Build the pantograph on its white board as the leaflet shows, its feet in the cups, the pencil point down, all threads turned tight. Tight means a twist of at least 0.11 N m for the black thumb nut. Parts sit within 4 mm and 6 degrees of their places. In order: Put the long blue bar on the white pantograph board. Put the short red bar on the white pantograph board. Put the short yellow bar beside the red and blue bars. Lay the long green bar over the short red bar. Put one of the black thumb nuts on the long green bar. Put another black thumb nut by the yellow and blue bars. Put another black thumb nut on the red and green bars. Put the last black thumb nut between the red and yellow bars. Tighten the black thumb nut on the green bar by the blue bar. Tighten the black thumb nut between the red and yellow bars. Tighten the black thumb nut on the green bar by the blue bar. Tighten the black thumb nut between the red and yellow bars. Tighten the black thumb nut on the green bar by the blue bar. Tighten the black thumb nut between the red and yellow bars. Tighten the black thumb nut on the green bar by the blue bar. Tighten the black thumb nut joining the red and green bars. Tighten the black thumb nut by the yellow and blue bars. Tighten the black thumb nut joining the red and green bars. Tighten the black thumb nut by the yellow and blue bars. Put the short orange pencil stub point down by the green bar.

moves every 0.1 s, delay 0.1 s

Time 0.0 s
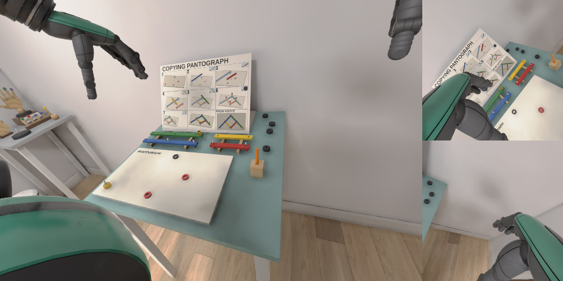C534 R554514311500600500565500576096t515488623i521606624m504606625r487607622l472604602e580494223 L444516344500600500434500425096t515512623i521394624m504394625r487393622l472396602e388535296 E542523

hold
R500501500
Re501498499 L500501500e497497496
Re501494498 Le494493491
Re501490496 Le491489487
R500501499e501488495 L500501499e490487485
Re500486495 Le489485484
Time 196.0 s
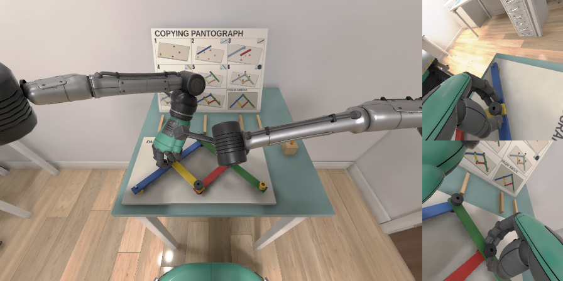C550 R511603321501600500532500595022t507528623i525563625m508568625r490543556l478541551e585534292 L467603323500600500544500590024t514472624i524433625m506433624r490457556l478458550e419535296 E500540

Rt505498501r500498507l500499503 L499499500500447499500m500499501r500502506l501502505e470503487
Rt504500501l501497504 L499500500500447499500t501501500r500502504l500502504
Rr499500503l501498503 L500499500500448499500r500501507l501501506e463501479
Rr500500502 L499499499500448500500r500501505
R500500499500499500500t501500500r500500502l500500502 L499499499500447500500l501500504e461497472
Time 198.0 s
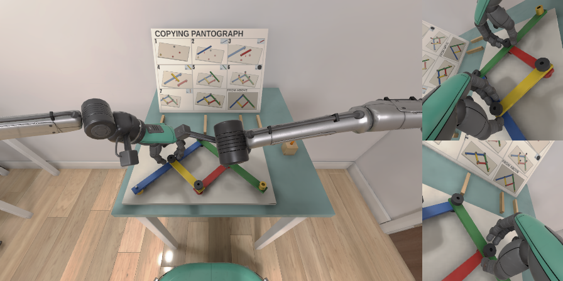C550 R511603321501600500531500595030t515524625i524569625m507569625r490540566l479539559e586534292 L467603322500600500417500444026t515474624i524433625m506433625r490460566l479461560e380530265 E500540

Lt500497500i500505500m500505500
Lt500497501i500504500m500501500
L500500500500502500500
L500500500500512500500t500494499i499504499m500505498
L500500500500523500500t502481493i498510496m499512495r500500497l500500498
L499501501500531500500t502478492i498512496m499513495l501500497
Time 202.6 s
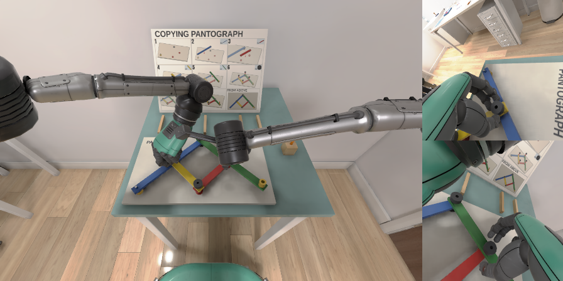C550 R511603322501600500531500595043t515518625i524576625m506576625r490540566l479539559e585534292 L468604323501600500572500570016t510469623i525433626m505443623r490457556l478458550e422532297 E500540

L499497501t504512501i499491500m501476501r500502506l500501504
Lt503509501m501484501r500501505l500501503
Li499497500m500496501l500500506
Lt501502500m500503500r500500502
Lr500500502
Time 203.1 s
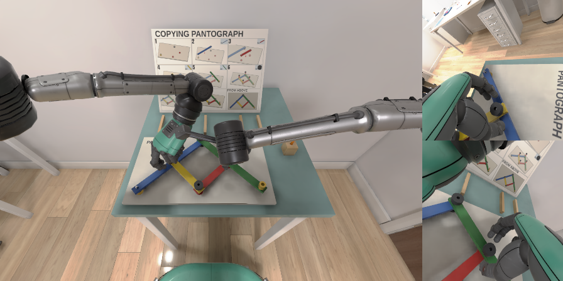C550 R511603321501600500531500595043t515518625i524576625m506576625r490540566l479539559e585534292 L468603323500600500571500570045t514482624i524424626m506420626r490459562l478461557e422532297 E500540

R500498500t500504500i500498500m500497500 L499498500t501502500i500498500m500501500r500500502
R500491500i500495500m500495500 L499491500t501503500i500497500m500498500r500500502l501500501e500487500
R500482500t500504500 L499482500500498500500r500500502e499479499
R501470500500499500500t501509499m500496499 L494478499500487500500t500502500e493482497
R505462501501496500500t500501500m500499500 L486478499500474500500r500500502e482489493
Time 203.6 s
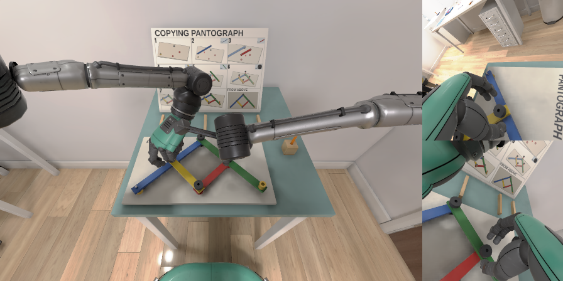C550 R511599321501600500531500595035t515522625i524572625m506572625r490540566l479539559e586532292 L467598323501600500570499572049t515485624i523421626m506421625r490459565l479461559e422527297 E500540

R519467505501484500500 L478482500500462500500e473496490
R536479511502470500500 L475486500500456500500e467499486
R549490514503461500500 L475489500500454500500e464501483
R553496515503458501500 L476489500500455500500e463501480
R548500513502460501500e546504436 L477490500500459500500e466499479
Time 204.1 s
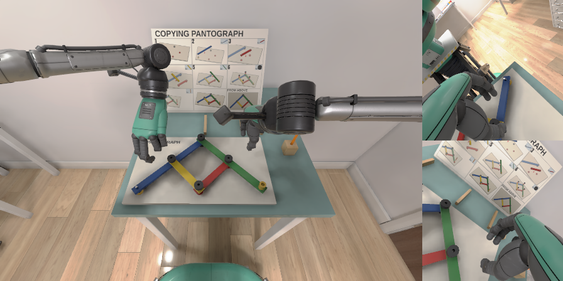C550 R526587326500600502489498599033t515523624i524571625m506571625r490540566l479539559e606526276 L456590323500600501507499600050t515485624i523421626m506421625r490459566l479461559e408525291 E500540

R542500513502465502500e530503448 L479491500500464500500e469498478
R538499512503468502500e519502461 L481492500500467499500e472500478
R538501512502470502500 L483494500500469499500e474505479
R537500512502471502500 L484493500500471500500
R536500511501471502500 L485494500499473500500
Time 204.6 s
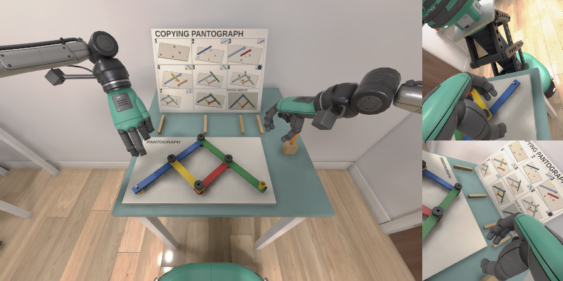C550 R548587333495600503431494573034t515523624i524571625m506571625r490540566l479539559e622528251 L445586323500600501443499582050t515485624i523421626m506421625r490459566l479461559e390525278 E500540

R537499512501469502500 L487494500500477500500
R537500512501468502500 L489495500500482500500
R528506509501474502500 L494497500500489500500
R517511505501483502500
R508510502 L500500500
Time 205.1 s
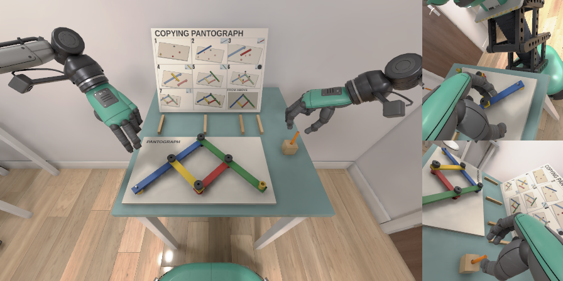C550 R563589337489599501407490535034t515523625i524571625m506571625r490540566l479539559e621531254 L441584323500600500423500564050t515485624i523421626m506421625r490459566l479461559e384526271 E500540

R503505501500497500500
hold
hold
R499505499t500502500i500498500m500497500
R500510499500501500500t500505500i500496500m500495500
